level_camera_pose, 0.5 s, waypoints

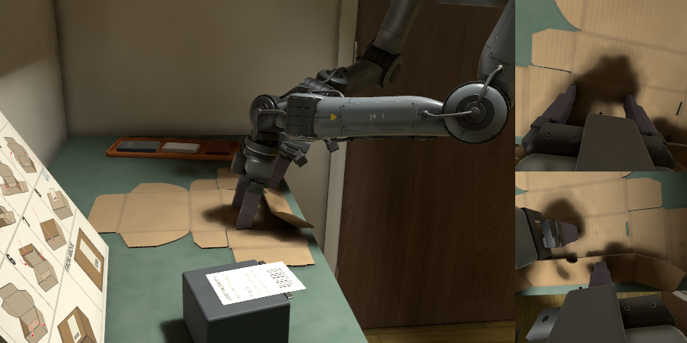R 40 403 1083, -41 91 -10, -23 1 97, 0. L -21 424 971, -26 96 -3, -13 0 99, 90. Base. Camera 1242, 1 33 94, 100 -2 0
R510601521459591490477501597000 L495606493474596497487500599090 B500500500

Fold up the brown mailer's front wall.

R522596523453588489476500597000 L496609493474597497487500599090
